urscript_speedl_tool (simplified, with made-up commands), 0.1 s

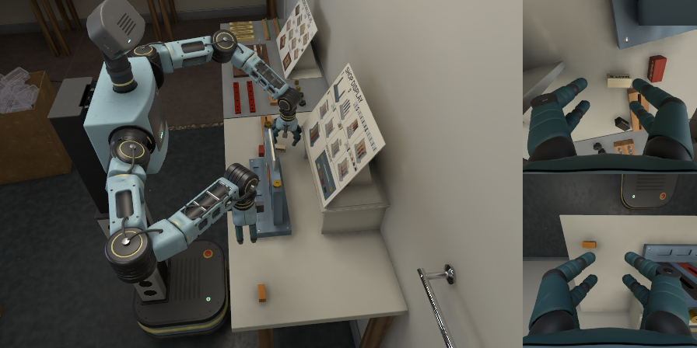R -79 939 651, -1 100 0, -10 0 99, 38, tips 19 -27 131, 19 27 131, -19 27 131, -19 -27 131. L 57 1096 1216, -6 99 14, -99 -8 15, 59, tips 18 38 131, 19 -38 131, -19 -38 131, -19 38 131. Base. Camera 1180, -3 73 68, 100 4 0

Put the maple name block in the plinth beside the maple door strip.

right: speedl(in_tool([0.000, 0.000, 0.000, 0.00, 0.00, 0.00]), a=5)
right: rq_move(168)
right: set_thumb([0.000, 0.000, 0.000])
right: set_index([0.000, 0.000, 0.000])
right: set_middle([0.000, 0.000, 0.000])
right: set_ring([0.000, 0.000, 0.000])
left: speedl(in_tool([0.029, 0.051, 0.017, -0.09, 0.23, 0.22]), a=5)
left: rq_move(122)
left: set_thumb([0.000, 0.000, 0.000])
left: set_index([0.000, 0.000, 0.000])
left: set_middle([0.000, 0.000, 0.000])
left: set_ring([0.000, 0.000, 0.000])
set_base([0.000, 0.000, 0.00])
